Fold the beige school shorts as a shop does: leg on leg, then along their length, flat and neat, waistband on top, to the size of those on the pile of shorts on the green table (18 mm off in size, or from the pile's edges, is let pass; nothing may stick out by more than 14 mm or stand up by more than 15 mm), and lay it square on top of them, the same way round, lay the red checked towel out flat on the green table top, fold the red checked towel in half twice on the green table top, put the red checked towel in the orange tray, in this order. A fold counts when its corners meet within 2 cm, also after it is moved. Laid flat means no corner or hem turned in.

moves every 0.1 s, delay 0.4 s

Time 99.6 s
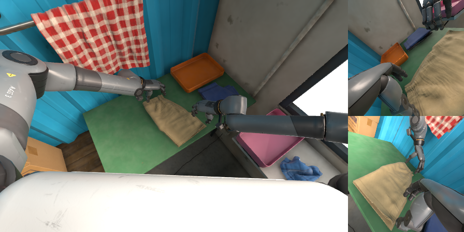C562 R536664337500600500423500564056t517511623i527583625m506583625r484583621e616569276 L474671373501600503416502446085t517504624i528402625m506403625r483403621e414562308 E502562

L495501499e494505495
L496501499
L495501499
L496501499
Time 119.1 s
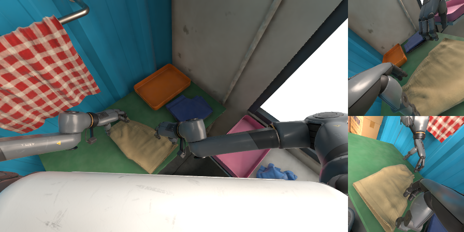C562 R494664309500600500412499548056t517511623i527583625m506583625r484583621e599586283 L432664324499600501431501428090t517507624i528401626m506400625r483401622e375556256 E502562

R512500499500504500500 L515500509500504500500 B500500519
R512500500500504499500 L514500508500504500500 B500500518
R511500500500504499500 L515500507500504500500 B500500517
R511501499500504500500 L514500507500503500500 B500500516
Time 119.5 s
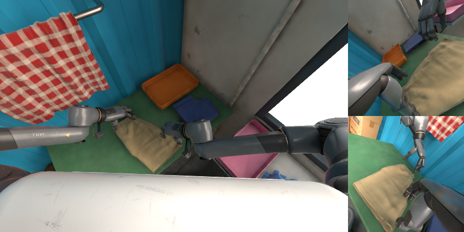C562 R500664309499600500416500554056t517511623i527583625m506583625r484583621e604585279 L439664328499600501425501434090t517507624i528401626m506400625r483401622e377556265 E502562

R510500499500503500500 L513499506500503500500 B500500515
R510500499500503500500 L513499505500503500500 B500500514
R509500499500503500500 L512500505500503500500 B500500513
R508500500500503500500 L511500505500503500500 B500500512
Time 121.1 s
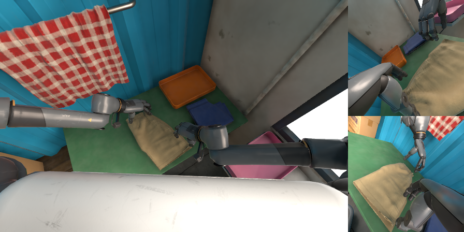C562 R514664308500600500425500566056t517511623i527583625m506583625r484583621e613582269 L458664337500600502416501446090t517507624i528401626m506400625r483401622e385558283 E502562

R500499500500501500500 L501500500500501500500
hold
hold
Rm500501500 Li500499499r500499500
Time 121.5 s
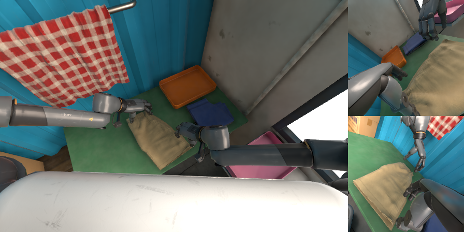C562 R515664308500600500426500567056t517511623i527583625m506583625r484583621e613582268 L459664337500600502415501447090t517507624i528401626m506400625r483401622e386558284 E502562

R500500501500497500500t500499500r500501500 L500500498500502500500t500494500i500503499m500506500r500505500
R499500502500493500500m500501500 L499500495500504500500t500489500i499508499m500512500r501510499
R499500503500491500500 L499500494500504500500t500489500m500512500r501510499
R499500502500490500500 L500500494500505500500t500491499i499508499m500510500r501510500
R498499503500489501500 L499499494500506500500t500497500i500503500m500505500r501506500
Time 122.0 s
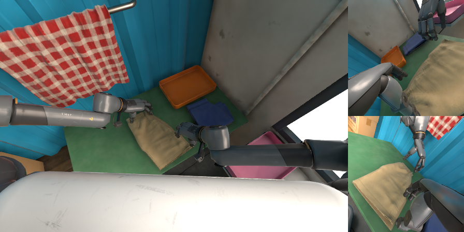C562 R515664308500600500426500568056t517511623i527583625m506583625r484583621e614582268 L459664337500600502415501448090t517507624i528401626m506400625r483400622e386557284 E502562

R498500503500489501500 L499500493500506500500t500496500i500504500m500503500
R498500503500488500500 L500500493500506500500i500501500m500501500r500502500
R498500503500487500500 L500500492500506500500t500488500i500506500m500503500
R498500504500487501500 L499500492500507500500t500499500i500503500m500501500
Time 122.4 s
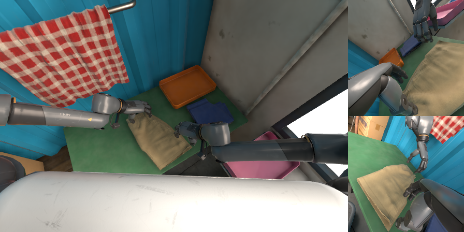C562 R515664309500600500418500558057t517510623i527583625m506584625r484584621e613579272 L459664335500600502412501453066t517494624i527410625m506413625r484412621e386556285 E502562

R497500503500486501500 L499501491500507500500t500492500i500506500m500503500
R497500503500485500500 L500500492500507500500t500505500i500499500m500499500
R498500504500485500500 L500500491500508499500i500499500
R498501504500485501500 L500501491500508499500
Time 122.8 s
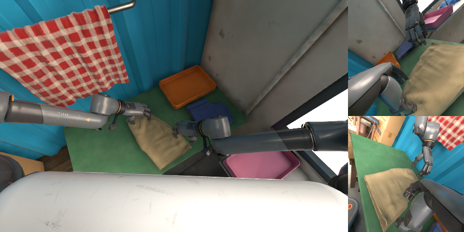C562 R514664310499600500409499541057t517510623i527583625m506584625r484584621e612573279 L458664332500600502408501462057t517489624i527414625m506416625r484416621e387553286 E502562

R497501503500485501500 L501501491500508500500
R497501504500484500500 L501501492500509500500
R497501504500483500500 L501501491500509500500
R497501504500483500500 L501501491500509500500
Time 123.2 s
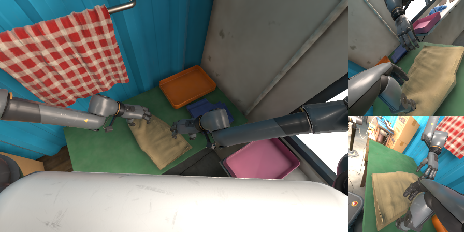C562 R512664312498600500402498520057t517510623i527583625m506584625r484584621e607565289 L458664328501600503404502473055t517488624i527417625m506417625r484416621e387551287 E502562

R497501504500483500500 L501501491500509500500
R497501504500483500500 L500501491500509500500
R497501504500483500500 L501501490500509500500
R497501504500482500500 L502501491500509500500
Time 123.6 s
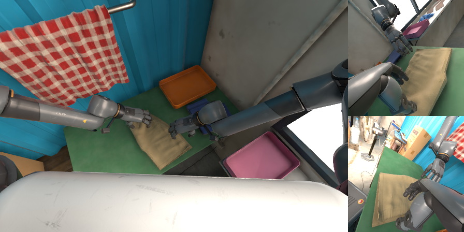C562 R511664313497600500400497495057t517510623i527583625m506584625r484584621e596553302 L459665324501600503401502485058t517491624i527416625m506416625r484416621e389549289 E502562

R496501503500482500500 L502502492500509500500
R496502503500482501500e472498506 L502502492500509500500
R496502503500482501500e480503504 L502502492500509499500
R496502503500481500500e482507503 L502502492500510500500
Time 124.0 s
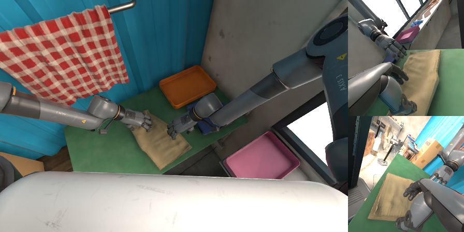C562 R509665315496600500405497469057t517510623i527583625m506584625r484584621e579543311 L459665320502600503400502499058t517491624i527416625m506416625r484416621e391548292 E502562

R495503502500481500500e486510502 L503502492501510500500e505498504
R495503502500482501500e489512501 L503502492500509500500e506500506
R495502503500483501500e490512500 L502503492500509500500e506500507
R495503502500482501500e488512500 L503502493500509500500
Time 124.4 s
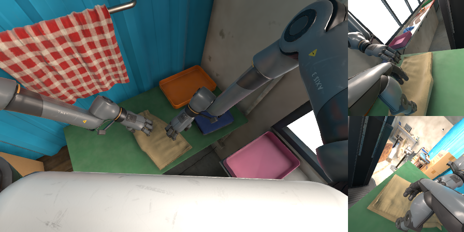C562 R507665317496600499417496444057t517510623i527583625m506584625r484584621e566542314 L460666317503600503401503513058t517491624i527416625m506416625r484416621e393547294 E502562

R494502502501482501500e488512500 L504502493500509500500
R494503502500483500500e489513499 L503503493500509500500e505503504
R495503502500483500500e488513499 L503502493500509499500e505505503
R495503502500483501500e488513498 L503502494500509500500e504504504
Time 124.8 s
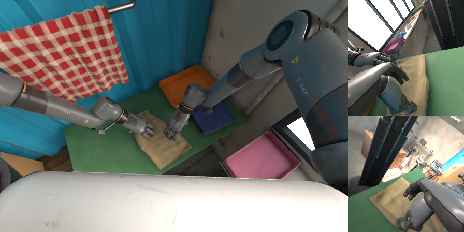C562 R505667318495600498436496423057t517510623i527583625m506584625r484584621e560547314 L461667313503600503404502528058t517491624i527416625m506416625r484416621e396547297 E502562

R495503502500483501500e490513497 L503503495500509500500
R495503501500483500500e489514497 L504503494500508500500
R495503501501484500500e489513497 L504503495500508500500
R495503501501485501500e488512497 L504503495501508500500e503505504
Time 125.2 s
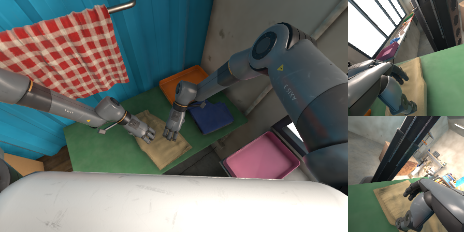C562 R503667319495600497459496409057t517510623i527583625m506584625r484584621e555552314 L462668310504600503409503541058t517491624i527416625m506416625r484416621e398548299 E502562

R495503501500485501500e489513496 L504503495501508500500e503506502
R494503501500485500500e490514495 L503503495500508500500e504505503
R495503501501486500500e490513495 L504502496500507500500e504505504
R496503500500487500500e490512495 L504502496500507500500e504505503
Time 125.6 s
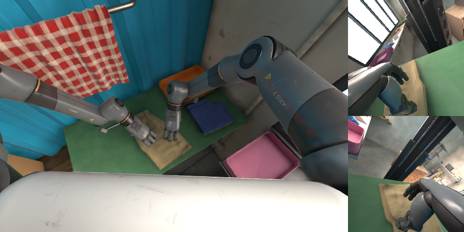C562 R501669319495600497484496401057t517510623i527583625m506584625r484584621e550558313 L464670308505600502415503553058t517491624i527416625m506416625r484416621e401549302 E502562

R496503501500488500500e491511495 L504503496500507500500e505505502
R496503500500488501500e492511495 L504503496500506499500
R496503500500488501500e492510495 L503502497500506499500
R496503500501489500500e492510495 L503502497500505500500e503504502
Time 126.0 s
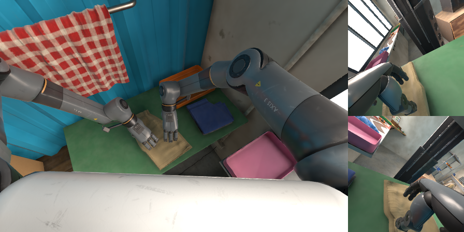C562 R499671320495600496507497400057t517510623i527583625m506584625r484584621e546564311 L466671306505600503422502562058t517491624i527416625m506416625r484416621e402552303 E502562

R496502500501490500500e492509495 L503502498500505500500e502506501
R497502501500491500500e493507495 L503502498500505500500e503505500
R497502500500492500500 L503502498500504500500e503506501
hold
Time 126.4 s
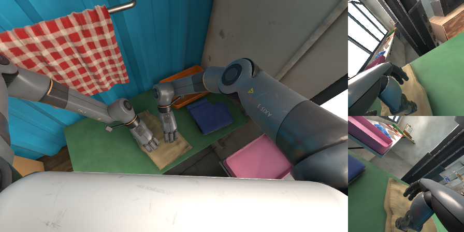C562 R497672320495600495525497403057t517510623i527583625m506584625r484584621e542569309 L467672304506600502428503570058t517491624i527416625m506416625r484416621e404553304 E502562

L500500500
R500500500500500500500
hold
hold
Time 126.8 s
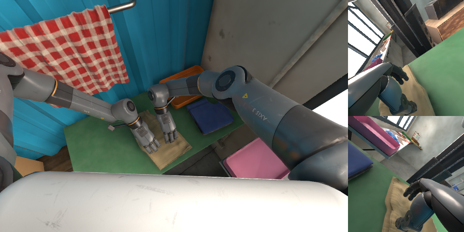C562 R495673320496600495538497408057t517510623i527583625m506584625r484584621e539572306 L469673303506600502434503575058t517491624i527416625m506416625r484416621e405556304 E502562

R500502500 L500502500
R499504501e501508496 L500504500
R499506501e500511495 L500506500
R500507501e498510495 L500507500
R500507501e497510494 L499507499
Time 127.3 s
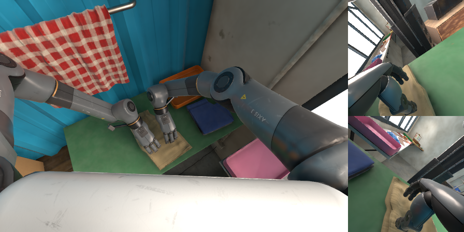C562 R495673320496600495539497408057t517510623i527583625m506584625r484584621e538572306 L469673303506600502434503575058t517491624i527416625m506416625r484416621e405556304 E502562

R500507500e497511494 L499507500
R499507500 L500507500
R499507501 L500507499
R500506501 L499506500
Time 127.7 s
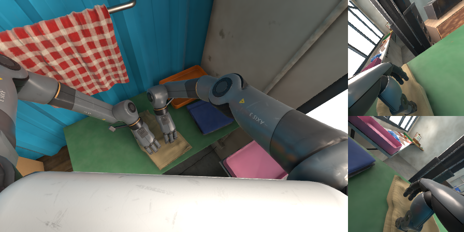C562 R495676321496600495539497408057t517510623i527583625m506584625r484584621e538576304 L468676303506600501434503575058t517491624i527416625m506416625r484416621e406558304 E502562

R500505500 L499505500
R500503500
R500503500i500501500
hold
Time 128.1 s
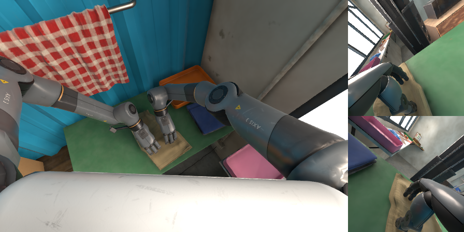C562 R495679321496600495539497408057t517510623i527583625m506584625r484584621e536580301 L468679303506600502434503575058t517491624i527416625m506416625r484416621e406561304 E502562

Lt500500499
Rt500503501i500497500m500497500r500497500 Lt500498500i500502500m500503500r500503500
Rt500505500i500495500m500495500r500495500 L500502501t500495500i500505500m500505500r500505500
Rm500495500 L500503501t500494500m500505500
Ri500495500m500495500r500495500 Lt500495500i500505500m500505500r500505500
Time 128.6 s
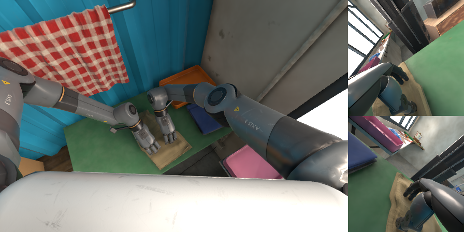C562 R495680321496600496539498408057t517510623i527584625m506584625r484584621e535581301 L468680304506600502434503575058t517491624i527417625m506416625r484416621e406561304 E502562

Rt500505500i500495500m500495500r500495500 L499502500499501500500t500495500i500505500m500505500r500505500
Ri500495500m500495500r500495500 Lt500495500i500505500m500505500r500505500
Ri500495500m500495500r500495500 Li499505500m500505500r500505500
Rt500505500i499494500m500495500r500495500 Lt500495500i499506500m500505500r500505500
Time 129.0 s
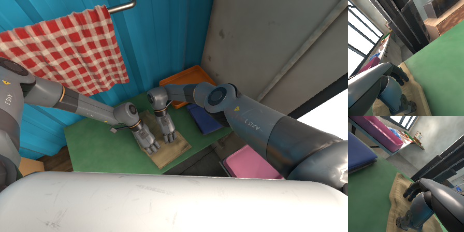C562 R495679322496600496539498408051t517512623i527580625m506580625r485579621e535581301 L468680304506600502434503575052t517489624i527420625m506420625r485421621e407562304 E502562

Rm500495500r500495500 Lt501495500i499506500m500505500r500505500
Rt500506500i499494500m500495500r500495500 Lt501494500i499506500m500505500r500505500
Ri499494500m500495500r500495500 Li499507500m500505500r500505500
Rt501506500i499493500m500494500r500495500 Lt501494500i499507500m500505500r500505500
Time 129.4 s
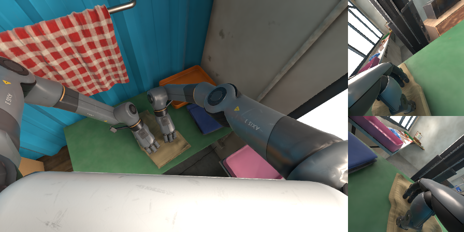C562 R495679321496600496539498408045t516513623i526576625m506574625r485573621e535581301 L468680304506600501434503575045t516487624i526424625m506426625r485427621e407562304 E502562

Rt501506500i499493499m500494499r500495500 Lt500494500i499507499m500505500r500505500
Rt501506500i499492499m500494500r500495500 Lt500494500i499508499m500505500r500505500
Rt501506500i499493499m500495500r500495500 Lt500493500i499507500m500505500r500505500
Rt501507500m500495500r500495500 Lt501493500i499506500m500505500r500505500
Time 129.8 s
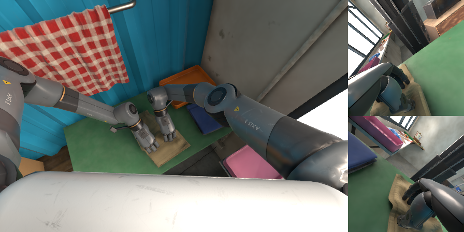C562 R495679321496600495539497408037t516516624i526570625m506568625r486567621e535581301 L468680304506600501434503575036t516484624i526430625m506432625r486433621e407562304 E502562

Rt501507500i500495500m500495500r500495500 Lt501492500i499507500m500505500r500505500
Rt501508500i500495500m500495500r500495500 Lt501492499i499508499m500505499r500505500
Rt501508500i500495500m500495500r500495500 Lt501492499i499508499m500506499r500505500
Rt501509500i499494500m500494500r500495500 Lt500492499i499508499m500505500r500505500
